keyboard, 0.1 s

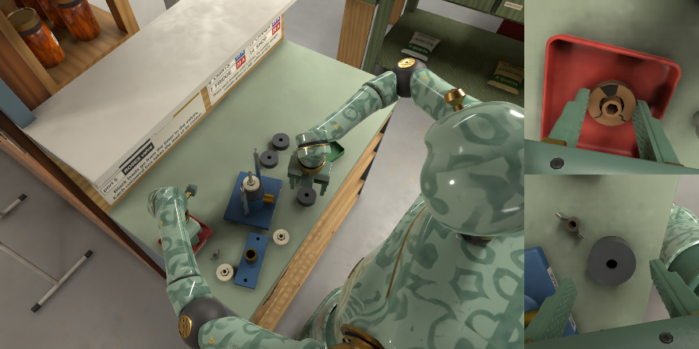R 87 877 493, 0 100 0, 96 0 -27, 76. L -259 923 370, 0 100 0, 81 0 -58, 45. Base. Camera 942, -4 85 53, 100 5 0

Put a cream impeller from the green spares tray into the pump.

R> d1 f11 L> x10
